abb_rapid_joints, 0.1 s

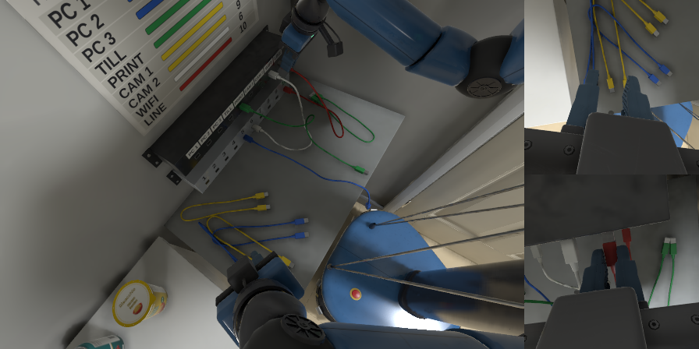R joints -5 16 99 -2 -94 6, 600 -172 1023, 36 1 -93, -1 -100 -1, 13. L joints 28 -15 138 21 -101 -38, 384 288 1057, 46 -15 -87, -31 -95 0, 28. Torso joints 804. Base. Camera 308 269 1464, 34 -29 -90, -81 -57 -13
T_ROB_R: MoveAbsJ [-5.4,16.4,98.5,-1.6,-93.8,5.7], vmax, fine, tool0;
T_ROB_R: g_MoveTo 13.0;
T_ROB_L: MoveAbsJ [27.6,-15.0,138.4,20.7,-101.4,-37.6], vmax, fine, tool0;
T_ROB_L: g_MoveTo 27.8;
Set_torso [803.6];
Set_base [0.0,0.0,0.0];

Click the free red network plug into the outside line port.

T_ROB_R: MoveAbsJ [-5.2,18.1,95.7,-1.6,-92.5,5.6], vmax, fine, tool0;
T_ROB_R: g_MoveTo 0.0;
T_ROB_L: MoveAbsJ [27.1,-14.6,138.0,20.5,-101.3,-37.2], vmax, fine, tool0;
Set_base [-0.1,0.0,0.0];
